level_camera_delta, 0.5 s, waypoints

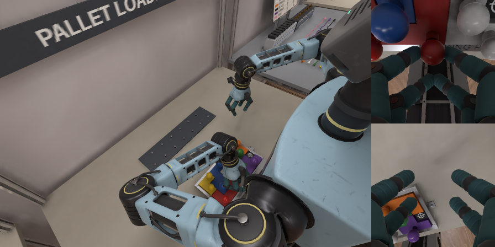R 190 642 620, 1 100 0, 90 0 44, 40, tips 19 -28 131, 19 28 131, -19 28 131, -19 -28 131. L 151 726 288, 30 91 -29, 69 0 72, 22, tips 18 18 131, 19 -20 131, -19 -4 130, -19 7 130. Base. Camera 1651, -6 76 65, 100 8 0

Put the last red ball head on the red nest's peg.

R500500499500500500501t500500500i500500500m500500500r500500500 L500506500500500500485t500491497i500516494m500512493r500487494 B500500500
